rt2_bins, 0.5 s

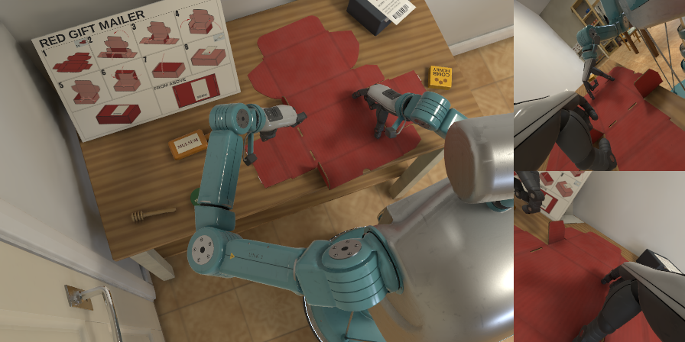R 422 -64 791, 0 25 -97, 100 1 1, 74, tips 16 -14 122, 15 105 123, 6 44 75. L 453 161 847, 1 -12 -99, -2 99 -12, 25, tips 16 -19 106, 17 -75 108, 6 -43 74. Base. Camera 41 438 2139, 26 -13 -96, -42 -91 1

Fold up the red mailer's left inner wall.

0 128 128 128 128 128 128 100 127 130 128 128 128 128 128 128 128 96 181 91 133 129 128 189 128 128 128 128 128 128 128 128 128 128 128 128
